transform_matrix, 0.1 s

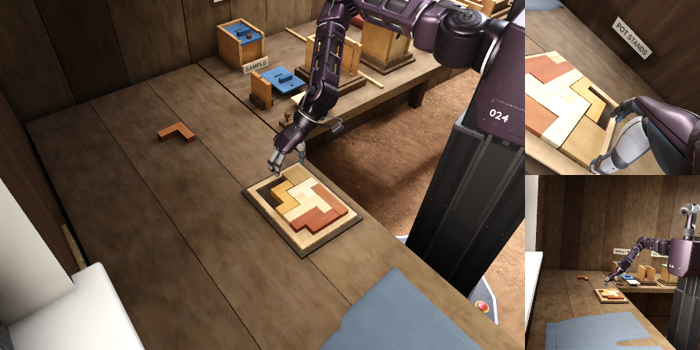R 307 -411 58, 0 0 -100, 95 -32 0, 67, tips 13 0 105, 20 80 105, 6 80 105, -8 34 53, -19 34 49. Base. Camera 922 24 795, -53 -45 -72, -64 77 -1
matrix: 0.318 0.948 0.003 0.307 0.948 -0.318 0.000 -0.411 0.001 0.003 -1.000 0.058; gripper: 0.067; thumb: 0.013 0.000 0.105; index: 0.020 0.080 0.105; middle: 0.006 0.080 0.105; ring: -0.008 0.034 0.053; little: -0.019 0.034 0.049
base: 0.000 0.000 0.000

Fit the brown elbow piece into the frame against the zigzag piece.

matrix: 0.493 0.870 0.004 0.341 0.870 -0.493 0.001 -0.429 0.003 0.003 -1.000 0.073; thumb: 0.013 -0.001 0.105; middle: 0.005 0.080 0.106; ring: -0.008 0.034 0.055; little: -0.018 0.034 0.049
